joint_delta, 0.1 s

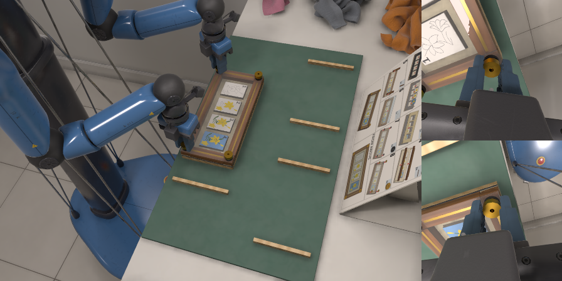R joints -39 -7 113 0 -106 137, 321 -22 70, 0 0 -100, -99 15 0, 23. L joints 13 -17 122 0 -105 -137, 321 273 71, 0 0 -100, -83 56 0, 21. Torso joints 741. Base. Camera 724 -620 1074, -27 51 -82, 94 32 -11

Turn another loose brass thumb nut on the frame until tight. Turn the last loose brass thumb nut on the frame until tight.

R498502499496495771510 L501500499500500229515 B500500500
